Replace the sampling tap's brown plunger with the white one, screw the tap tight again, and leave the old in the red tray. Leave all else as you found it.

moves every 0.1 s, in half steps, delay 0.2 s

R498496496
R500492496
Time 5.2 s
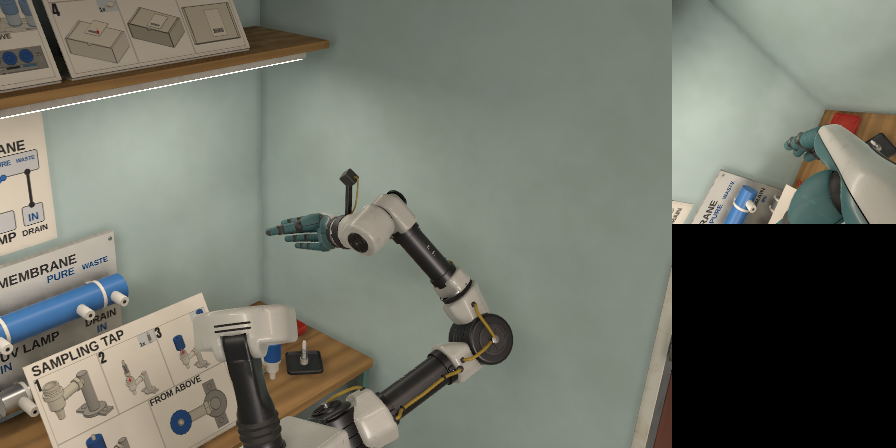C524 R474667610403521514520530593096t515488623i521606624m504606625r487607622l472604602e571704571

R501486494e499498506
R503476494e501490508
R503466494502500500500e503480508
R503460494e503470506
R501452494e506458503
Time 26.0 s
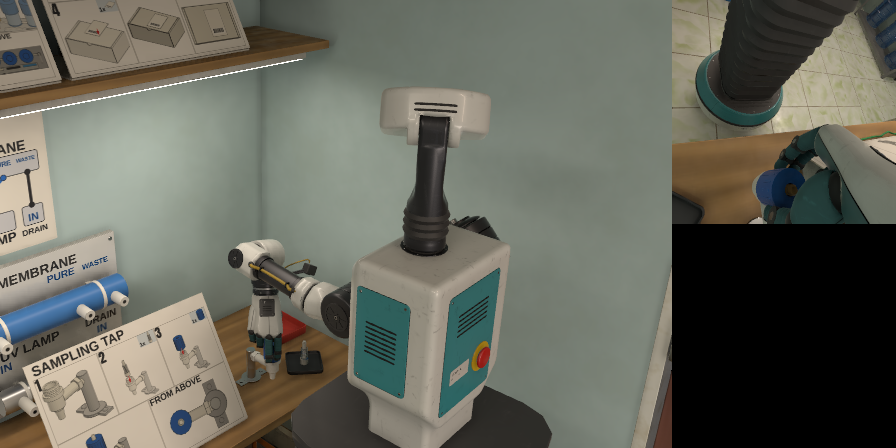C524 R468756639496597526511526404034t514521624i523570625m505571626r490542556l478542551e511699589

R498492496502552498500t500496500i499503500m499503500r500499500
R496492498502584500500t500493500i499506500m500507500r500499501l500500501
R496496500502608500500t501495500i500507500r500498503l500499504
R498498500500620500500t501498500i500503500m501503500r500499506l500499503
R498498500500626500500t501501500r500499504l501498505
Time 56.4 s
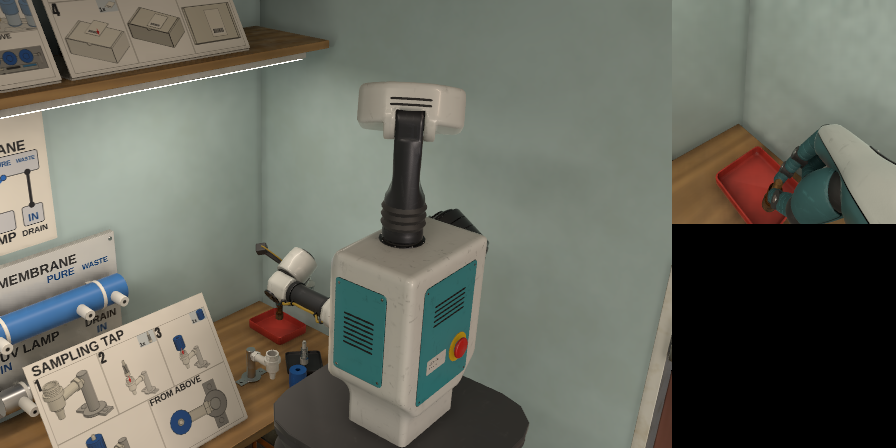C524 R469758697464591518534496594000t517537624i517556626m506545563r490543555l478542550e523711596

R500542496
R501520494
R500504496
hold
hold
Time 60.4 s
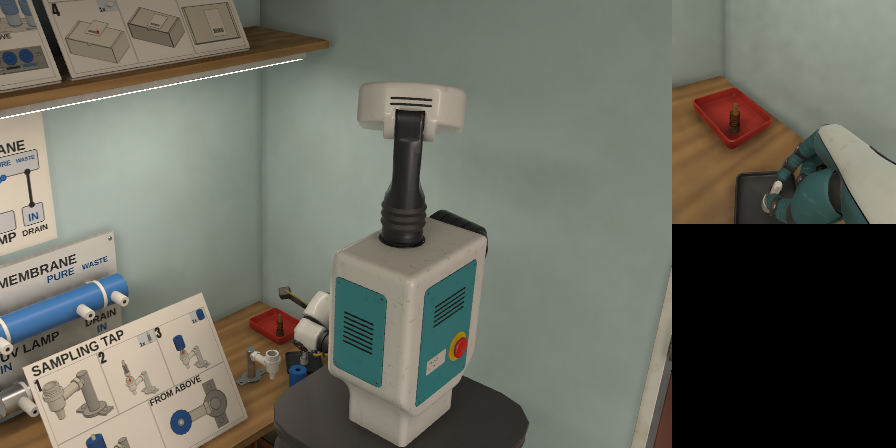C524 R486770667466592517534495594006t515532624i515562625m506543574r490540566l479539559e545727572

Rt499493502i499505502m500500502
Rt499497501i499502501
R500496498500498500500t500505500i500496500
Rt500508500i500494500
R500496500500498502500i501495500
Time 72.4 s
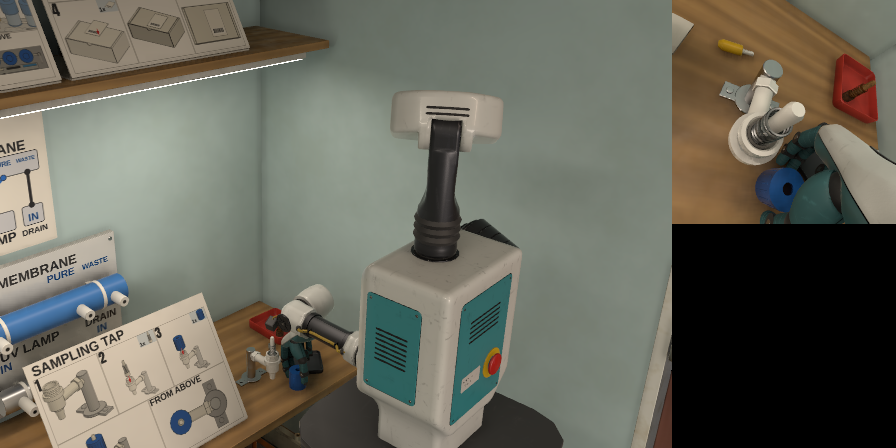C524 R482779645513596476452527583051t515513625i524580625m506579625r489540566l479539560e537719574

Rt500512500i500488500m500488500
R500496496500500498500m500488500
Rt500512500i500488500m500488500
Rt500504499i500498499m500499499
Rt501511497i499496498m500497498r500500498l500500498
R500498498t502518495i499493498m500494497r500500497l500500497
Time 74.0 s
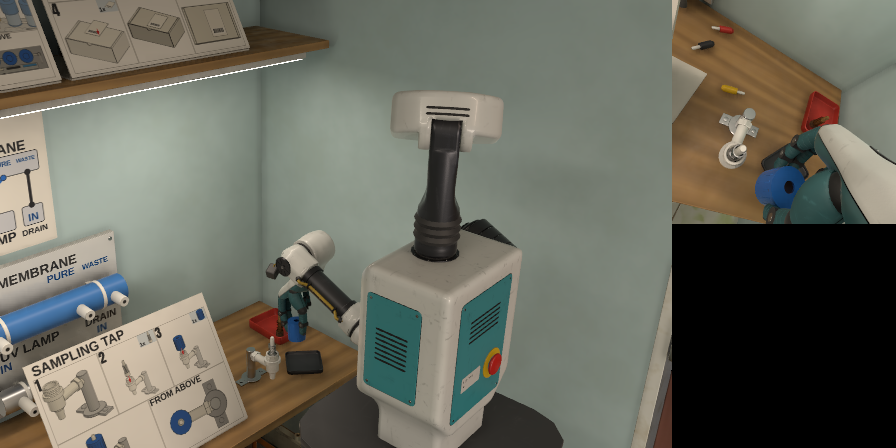C524 R481743645517596478440527575035t515522624i524572625m507572625r490540558l479540553e535716578

R471492483500404504500
R473496484500402504500
R475496484500404504500t501517497r500501499l500501499
R475498484500404504500
R475498484500404504500
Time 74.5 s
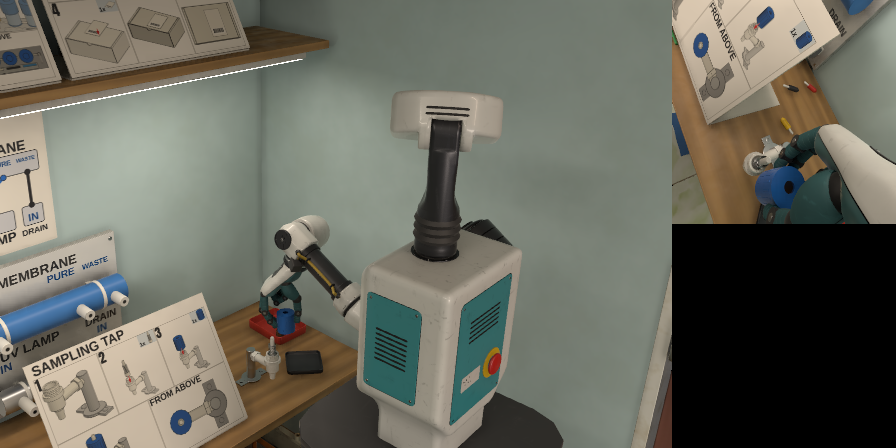C524 R474739642526597497404526506035t515522624i524572625m507572625r490541557l478541552e532711585

R477498484500404502500
R479496484500414502500
R483496486500432502500
R489496491500454502500
R497498494500478502500
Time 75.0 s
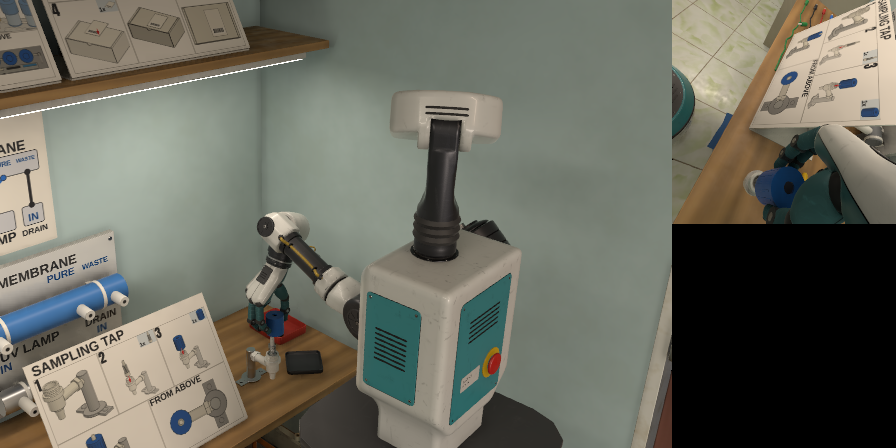C524 R468739639518597515428524435035t515521624i524572625m507572625r490542556l478542551e522702589

hold
hold
hold
R500514496500480500500
R502534496498456502500
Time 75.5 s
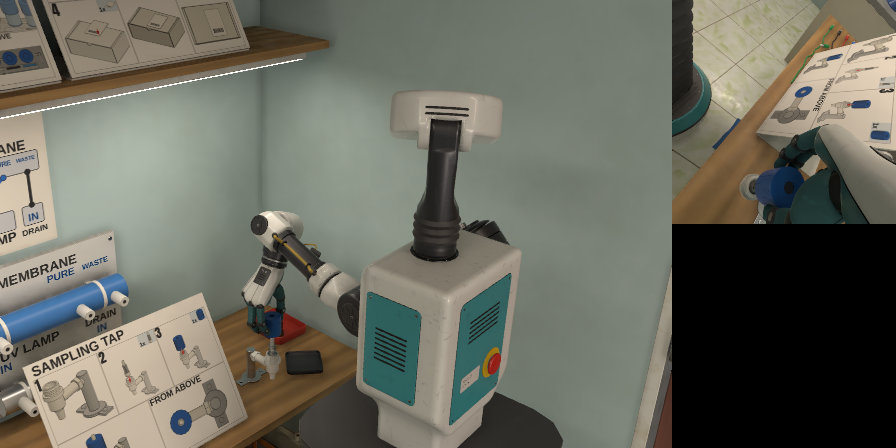C524 R467739639515597517438523425035t515521624i524572625m507572625r490542556l478542551e519699590

R502546496498432500500
R504542498500422500500
R502534496500428500500
R503528494500442502500
R504522496502454500500
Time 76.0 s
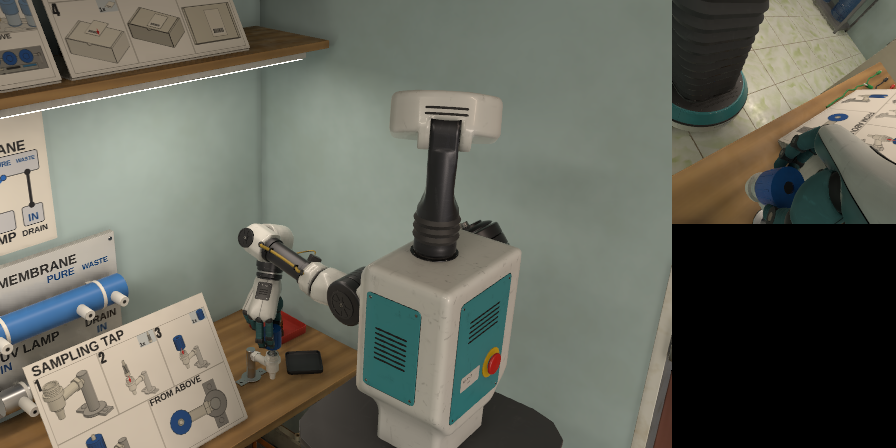C524 R467749639506598521479522405035t515521624i524571625m507572625r490542556l478542551e514693591

R504518496502468500500
R500508496502504500500
R498502498500544500500
R496498498500582500500
R496498500500606500500
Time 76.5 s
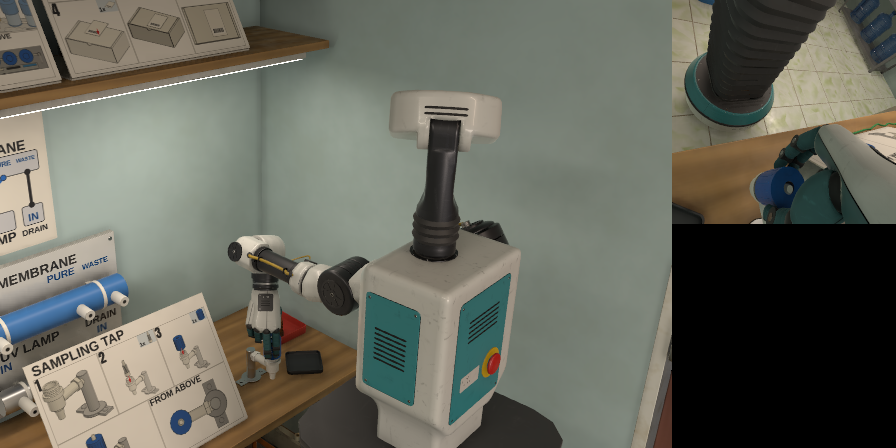C524 R467754639501598522499522402035t515521624i524571625m507572625r490542556l478542551e509688591

R496498500502618500500
R498498502502622500500
R498498502502624502500
R498498504502624502500
R500498504500624500500
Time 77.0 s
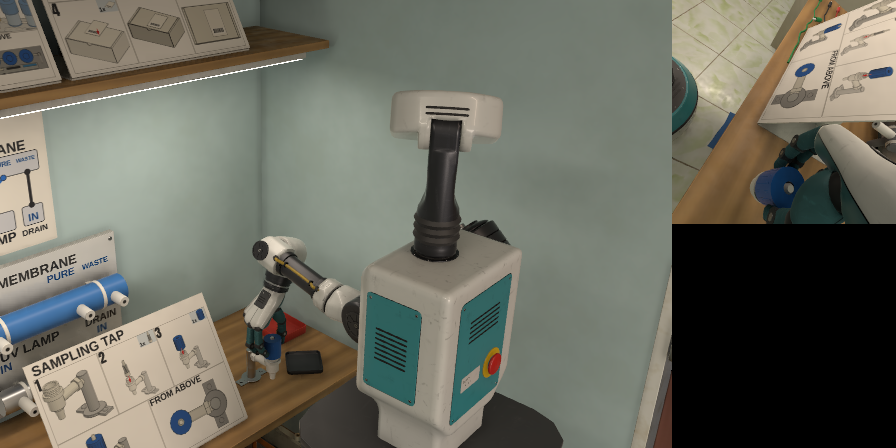C524 R467754639519597513421523443035t515521624i524571625m507572625r490542556l478542551e521702588

R500498504500624500500
R502498504502626500500
R504498502502626500500
R504498502502622498500
R504498500500620498500
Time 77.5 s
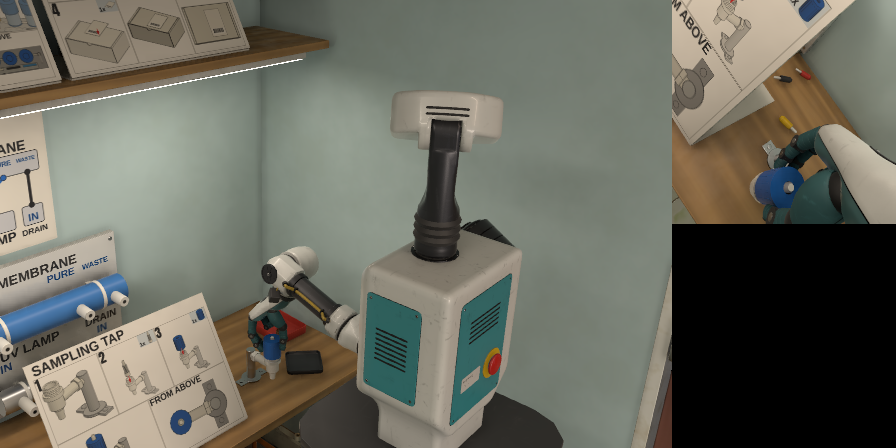C524 R467754640519598490413522544035t515521624i524571625m507572625r490542556l478542551e529714577

R506498501502620498500
R506498499502622500500
R506498499502622500500
R506498499500622498500
R506498497500622498500
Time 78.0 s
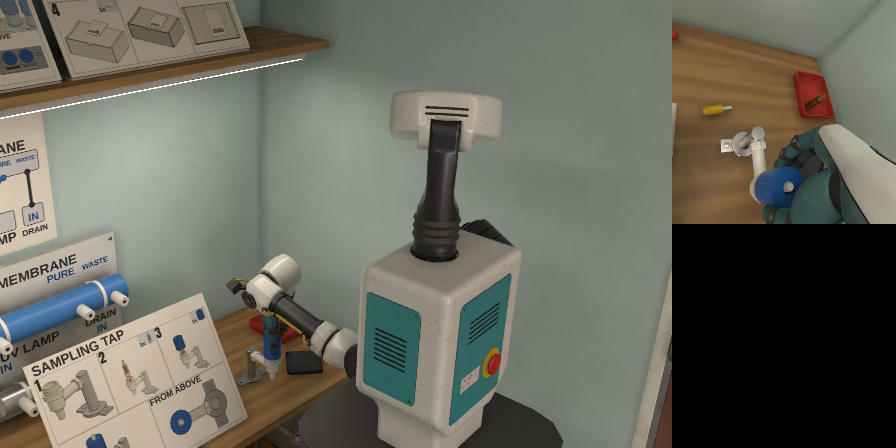C524 R468755640500598478495522597035t515521624i524571625m507571625r490542556l478542551e523715567

R505498494500622500500
R505498494500622500500
R503498494500620500500
R503498492500614498500
R503496492500600500500t504518496m499492498r499501500
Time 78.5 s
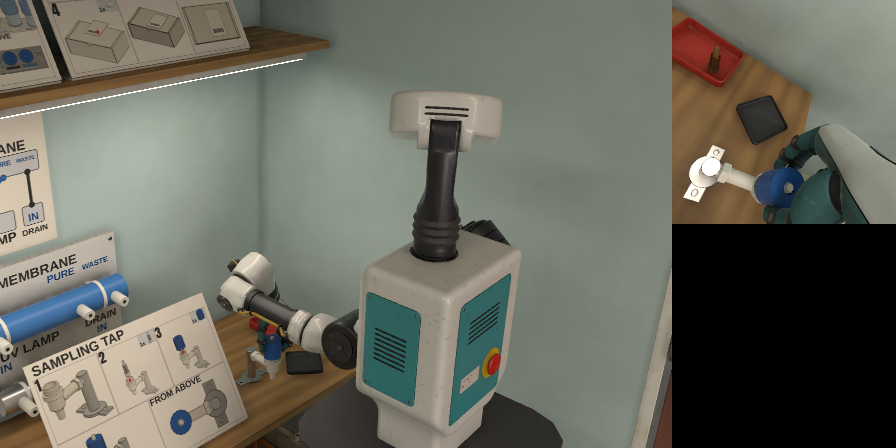C524 R468755640481597488583522551035t514521625i524571625m507571625r490542556l478542551e512706571

R503496494500582500500
R501496494500550500500
R500496496
hold
R502496498500500500500
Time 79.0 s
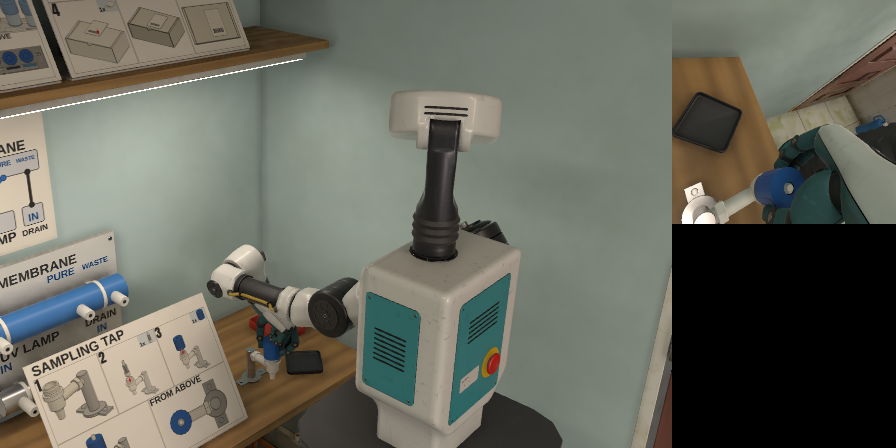C524 R468755639479598503597522488035t516521625i524571625m506571625r489543556l478542551e505694580

hold
R502496498500500504500t501509498i500495499m500496499
R502496498501498510500t500501500i501500500m501500500
R502494498501486512500t500498500i500502500m500502500
R502494500501462506500t500496500i499504500m500504500
R500496502500432502500t500496500i499506500m500506500r500499502l500499501
